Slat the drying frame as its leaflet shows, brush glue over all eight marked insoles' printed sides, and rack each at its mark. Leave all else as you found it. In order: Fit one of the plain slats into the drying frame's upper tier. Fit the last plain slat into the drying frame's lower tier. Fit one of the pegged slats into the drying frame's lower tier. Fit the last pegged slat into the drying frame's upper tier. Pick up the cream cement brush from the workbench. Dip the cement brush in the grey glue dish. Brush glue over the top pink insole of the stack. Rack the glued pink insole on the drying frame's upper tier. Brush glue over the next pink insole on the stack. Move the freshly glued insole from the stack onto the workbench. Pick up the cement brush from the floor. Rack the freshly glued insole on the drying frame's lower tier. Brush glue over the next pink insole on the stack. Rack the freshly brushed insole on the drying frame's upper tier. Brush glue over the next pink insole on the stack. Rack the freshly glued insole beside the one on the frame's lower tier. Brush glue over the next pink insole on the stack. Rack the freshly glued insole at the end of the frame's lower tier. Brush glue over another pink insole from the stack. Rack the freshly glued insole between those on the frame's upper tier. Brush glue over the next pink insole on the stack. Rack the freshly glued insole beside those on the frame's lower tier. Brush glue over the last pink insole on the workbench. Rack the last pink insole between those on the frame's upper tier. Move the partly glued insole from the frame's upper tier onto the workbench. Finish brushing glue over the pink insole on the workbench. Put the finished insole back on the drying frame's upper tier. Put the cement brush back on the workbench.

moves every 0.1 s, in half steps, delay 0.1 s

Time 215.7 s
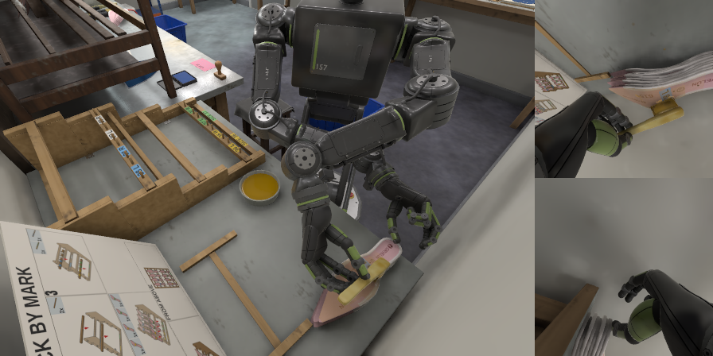C548 R576635321474527407595490471039t514520624i523574625m506575625r490540566l479539560e498610405 L536611294568507427547419536003t514462623i521445627m504442625r488440622l472435610e582573365

L569508549491500511500
R499502502 L569508549491500511500
R497490500t507498501 L549492538m500498500
R494478500 L526476522497498500500m499497500
R497474503 L509480511m499497500
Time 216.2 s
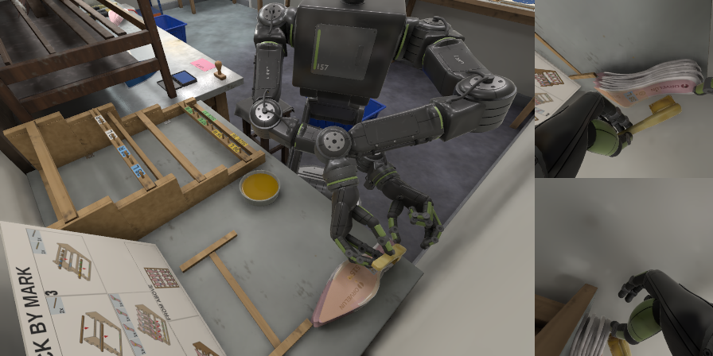C548 R577633321474528408595491470042t519518625i523574625m506575625r490540566l479539560e498609404 L551610304567508426553425540004t514461623i521444627m504441625r488441622l472435610e601570360

R503472508t502500500 L498492509500500497500r500502499
R520480526t497501500 L478498528500510494500m500501500
R534488543t495502499e515500498 L462500549498520490500
R546496566t495501499e526524510 L471500539498516493500
R552500580e534544522 L490498515
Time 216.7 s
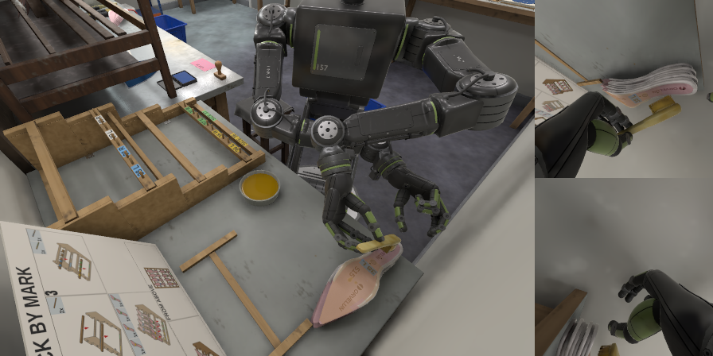C548 R583629329474528408595490471040t516519624i523574625m506575625r490540566l479539560e501610404 L545610311559504420553423535004t514461623i522444627m503441625r488441622l472435610e600570360

R548502576
R538500560
R521498534
R505498512 L497498503
hold
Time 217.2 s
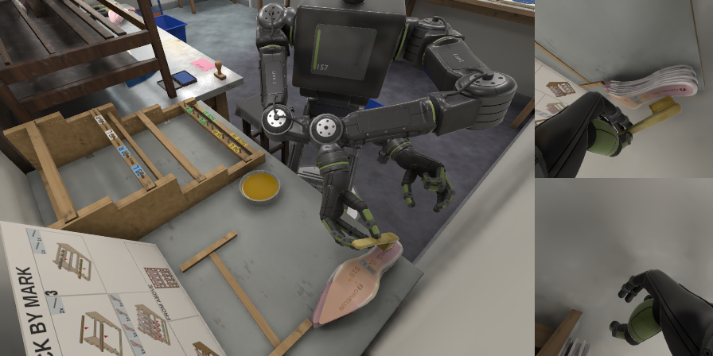C548 R591630342474528408595490470041t515519624i523574625m506575625r490540566l479539560e506616408 L545610311559504420553423535004t514461623i522444627m503441625r488441622l472435610e600570360

hold
R500498503
hold
R500498503
R502498504
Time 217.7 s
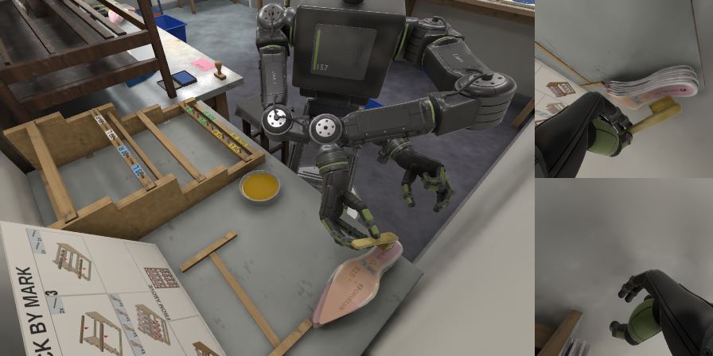C548 R592630342474528408595490470041t515519624i523574625m506575625r490540566l479539560e507616408 L545610311559504420553423535004t514461623i522444627m503441625r488441622l472435610e600570360

hold
hold
hold
hold
hold
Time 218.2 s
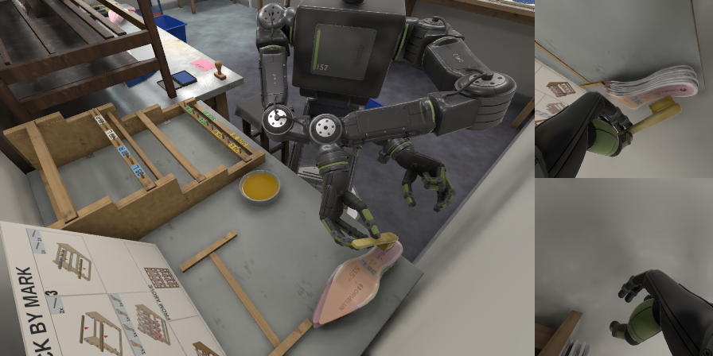C548 R592630343474528408595490470041t515519624i523574625m506575625r490540566l479539560e507616408 L545610311559504420553423535004t514461623i522444627m503441625r488441622l472435610e600570360

hold
hold
hold
hold
hold
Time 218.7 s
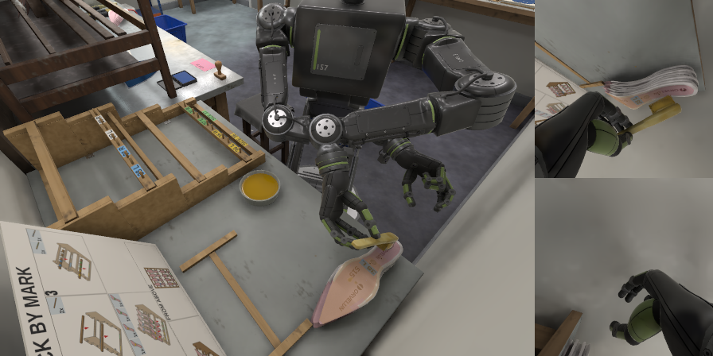C548 R592630342474528408595490470041t515519624i523574625m506575625r490540566l479539560e507616408 L545610311559504420553423535004t514461623i522444627m503441625r488441622l472435610e600570360

hold
hold
hold
hold
hold
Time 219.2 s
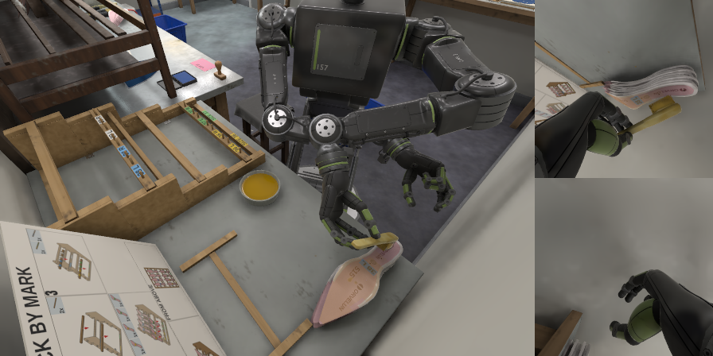C548 R592630342474528408595490470041t515519624i523574625m506575625r490540566l479539560e507616408 L545610311559504420553423535004t514461623i522444627m503441625r488441622l472435610e600570360

hold
hold
hold
hold
hold
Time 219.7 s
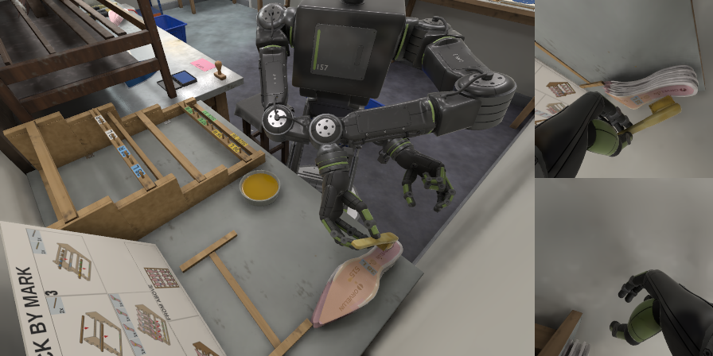C548 R592630342474528408595490470041t515519624i523574625m506575625r490540566l479539560e507616408 L545610311559504420553423535004t514461623i522444627m503441625r488441622l472435610e600570360

hold
hold
hold
hold
hold
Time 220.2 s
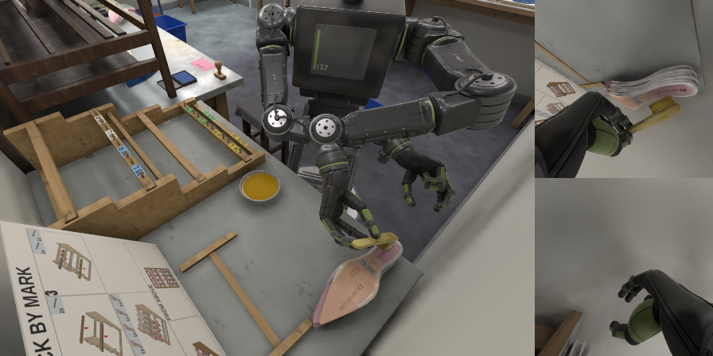C548 R592630342474528408595490470041t515519624i523574625m506575625r490540566l479539560e507616408 L545610311559504420553423535004t514461623i522444627m503441625r488441622l472435610e600570360

hold
hold
L493518496499498510500
L491536495497496519500
L511524509497498513500
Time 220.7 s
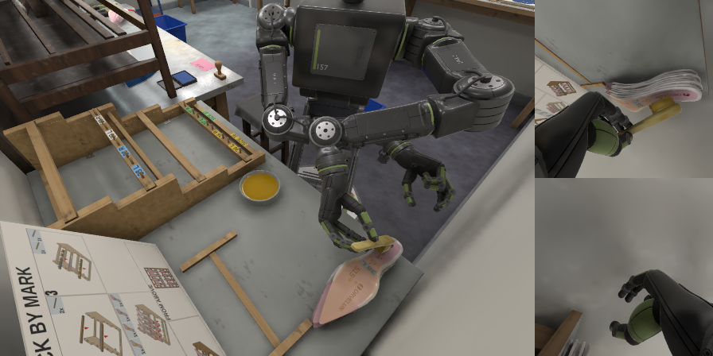C548 R592630343474528408595490470041t515519624i523574625m506575625r490540566l479539560e507616408 L544614310560508420558427537004t514461623i521444627m503441625r488440622l472435610e600573360

R499498502 L533504529
L545496539m501502500
L544496538m501504499
L526496522500498500500m502505499
L508498509
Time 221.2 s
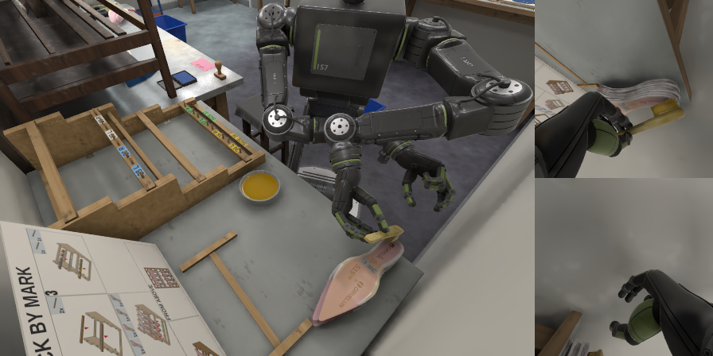C548 R592630343474528408595490470041t515519624i523574625m506575625r490540566l479539560e507616408 L554615317560509420559428537003t513462623i521445627m505442626r488439622l472435610e610573360

Lm500505498
hold
hold
L478500486
L460502470
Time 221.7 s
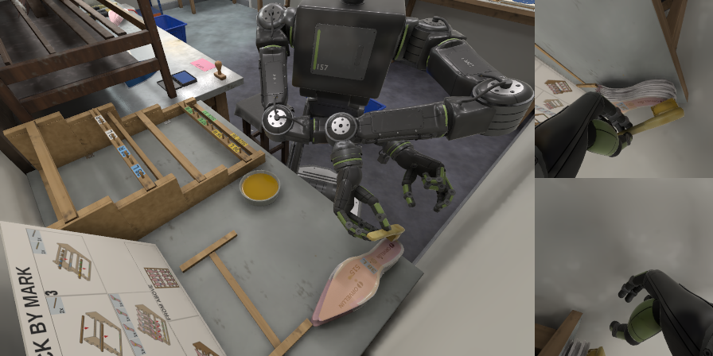C548 R592630342474528408595490470041t515519624i523574625m506575625r490540566l479539560e507616408 L552615316560508421559428537003t513462623i521445627m504442626r488440622l472435610e608573360

L451502465e456500502
L457500470
L491494498
L529492525
L547492538
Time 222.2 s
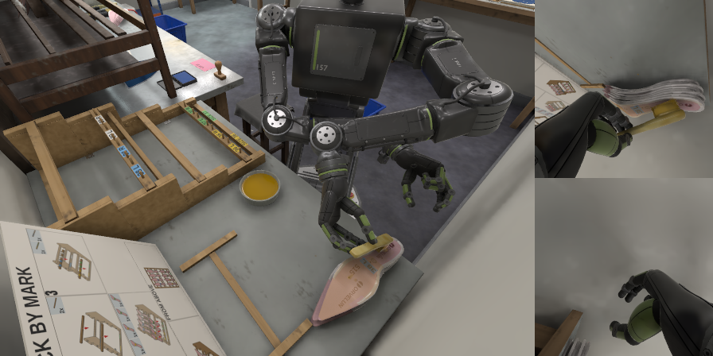C548 R592630342474528408595490470041t515519624i523574625m506575625r490540566l479539560e507616408 L547615312560508421559428537003t513462624i521446627m504443625r488440622l472435610e603573360

L542496534
L506500508
L469504478
L450502467500500500500
L457500470
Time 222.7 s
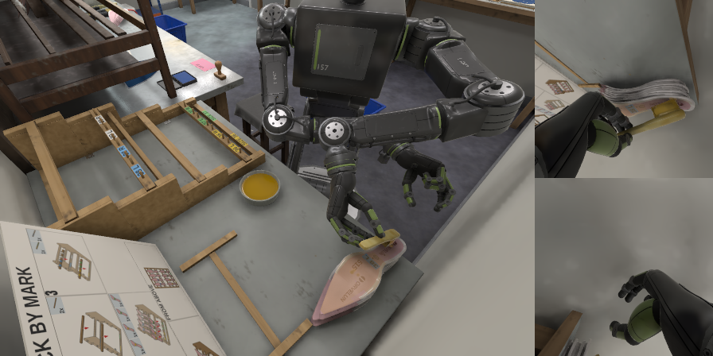C548 R592630342474528408595490470041t515519624i523574625m506575625r490540566l479539560e507616408 L547616312560508421559428537003t513462624i521446627m504443625r488440622l472435610e603574360

L493496499
L530492526e530490497
L547492538e546488495
L542496534e540496497
L508502509e507500501
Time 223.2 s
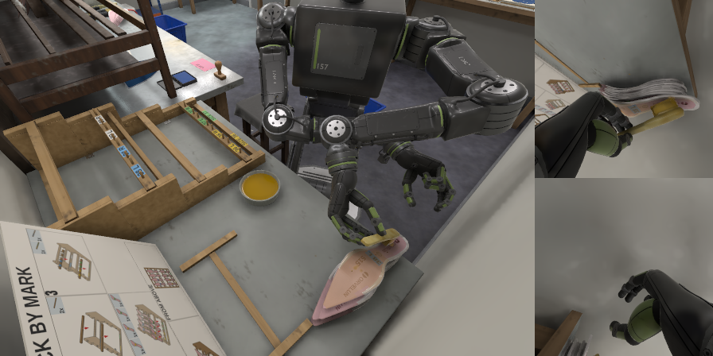C548 R592630343474528408595490470041t515519624i523574625m506575625r490540566l479539560e507616408 L552615316560509420559429537003t513463624i521446627m504443625r488440622l472435610e608573360

L478504486
L491500498
L517496517
L506496505
L482498487
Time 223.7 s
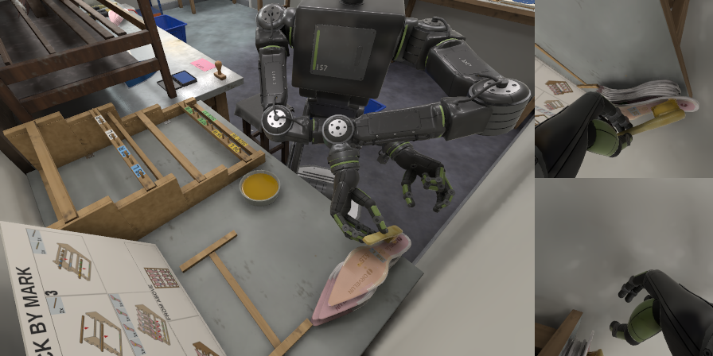C548 R592630342474528408595490470041t515519624i523574625m506575625r490540566l479539560e507616408 L552616316560509421559428537003t513463624i521446627m504443625r488440622l472435610e608573360

L493498499
L515498519
L505498507
L482498487
L493498499
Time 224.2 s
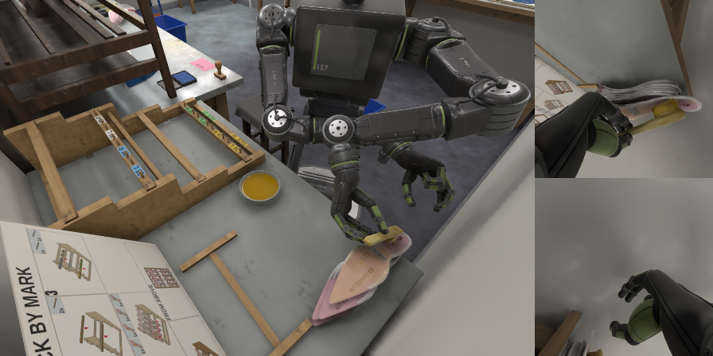C548 R592630343474528408595490470041t515519624i523574625m506575625r490540566l479539560e507616408 L550616315560509421559428537003t513463624i521446627m504443625r488440622l472435610e606573360

L517498517
L506498505
L481498486
L493498499e493496499
L518494519e518488500
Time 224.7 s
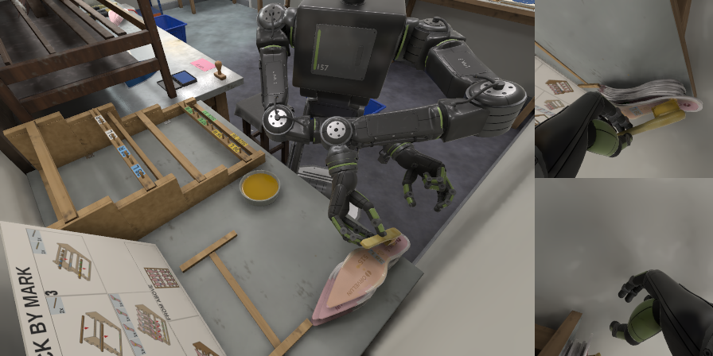C548 R592630342474528408595490470041t515519624i523574625m506575625r490540566l479539560e507616408 L550616315560509421559428537003t513463624i521446627m504443625r488440622l472435610e607573360

L511476512
L490464494
L484472491m499498500
L491490498m499497500
Lm499496500r500502499
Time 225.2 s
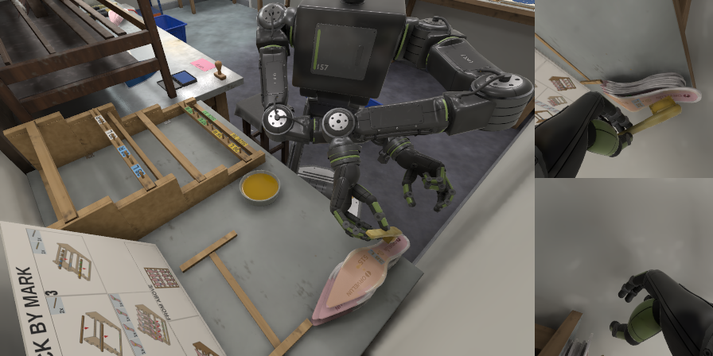C548 R592630342474528408595490470041t515519624i523574625m506575625r490540566l479539560e507616408 L550611315560509421559428537004t514462623i521444627m504441625r488441622l472435610e607570360

L500496503t501489496i499509497m499498500
Lm500501500
hold
L498498496
L493500465
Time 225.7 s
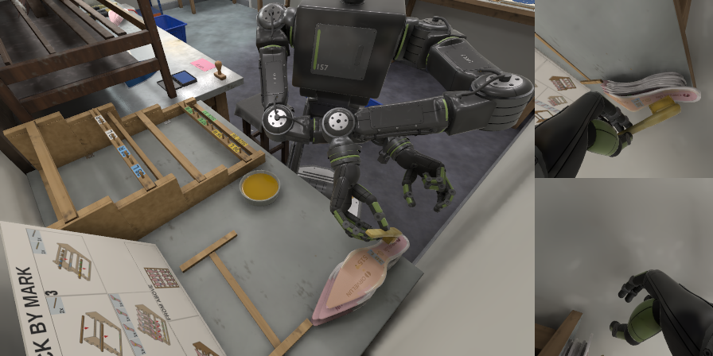C548 R592630342474528408595490470041t515519624i523574625m506575625r490540566l479539560e507616408 L551611314560509421559428537004t514462623i521444627m503441625r488442621l472435610e607570360

L489504437
L485518450
L487530478
L509520511
L532500530i499506498m501501500
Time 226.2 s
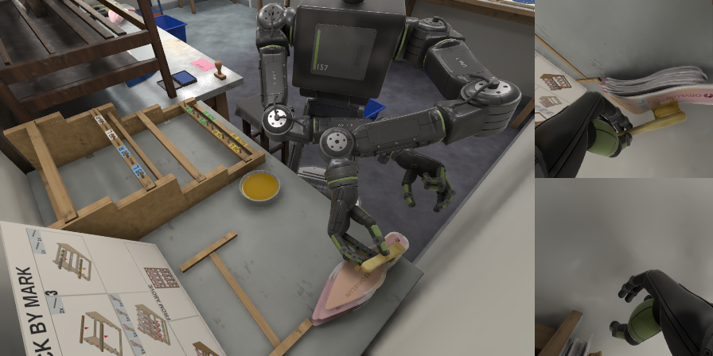C548 R592630342474528408595490470041t515519624i523574625m506575625r490540566l479539560e507616408 L549616305560508421559428537004t512463623i521446626m503441625r487439622l472435610e605574360

Re501500498 L545494539m501502500e547490498
L541496536t503488496
L506500508i500507498m500501500
L469504478
L451502465m499500499
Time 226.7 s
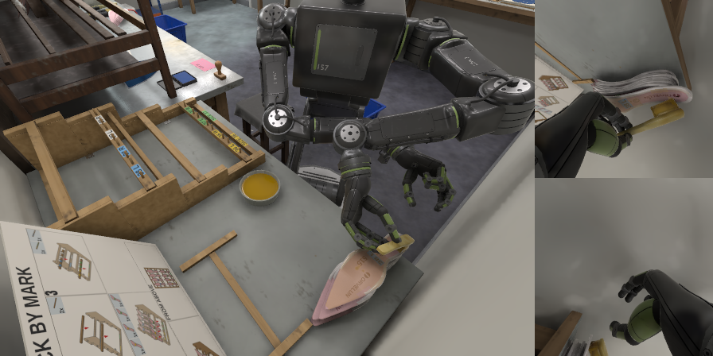C548 R592630343474528408595490470041t515519624i523574625m506575625r490540566l479539560e507616408 L554616309560508421559428537004t513463624i521446627m504442626r488440622l472435610e609573360

L457498470
L491494498
L529494525
L547494538
L542496534e537490500
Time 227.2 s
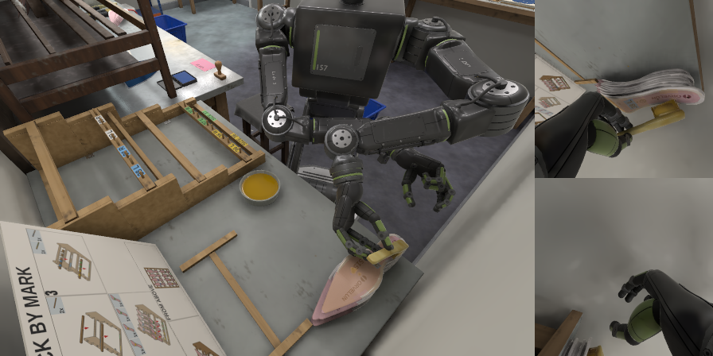C548 R592630342474528408595490470041t515519624i523574625m506575625r490540566l479539560e507616408 L554615309560509420559428537004t513462623i521446627m503441625r488440622l472435610e610573360

L506500508m501501501
L467502480m502501501
L452504466m501501500
L457498470
L494494498m499501498
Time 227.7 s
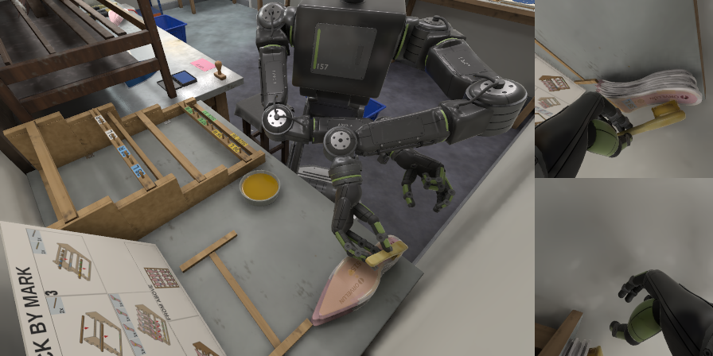C548 R591630342474528408595490470041t515519624i523574625m506575625r490540566l479539560e507616408 L549616305561508421559428537004t513463624i521446627m505442626r488440622l472435610e604573360

L529492525m499501498
L547494538
L541496536
L508500509m500500502
L478502486m501501502
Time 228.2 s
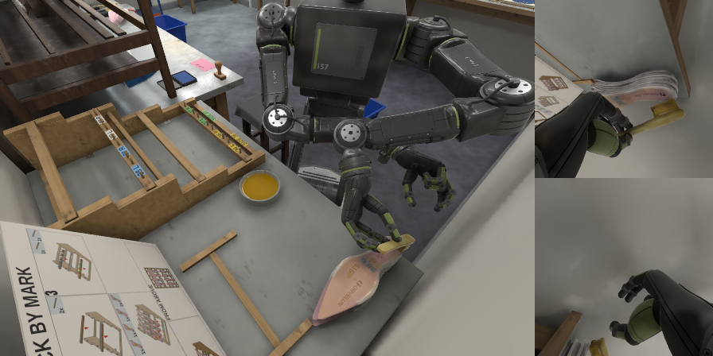C548 R592630343474528408595490470041t515519624i523574625m506575625r490540566l479539560e507616408 L556615311560509420559428537004t513463624i521446627m504441625r488440622l472435610e612573360

L491500498m501502502e491498498
L517498517e517492502
L508498507m500501499
L482498487m500500498
L493498499
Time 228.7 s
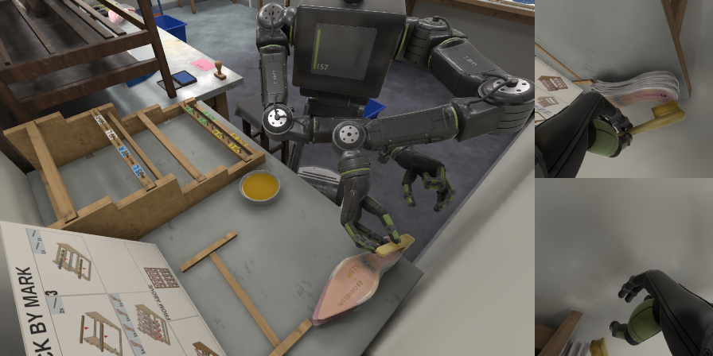C548 R592630343474528408595490470041t515519624i523574625m506575625r490540566l479539560e507616408 L555616309560509421559428537004t513463624i521446627m504442626r488440622l472435610e610573360

L515498519
L505498507m499500500
L479498484m499501500
L475498483
Lm499502499
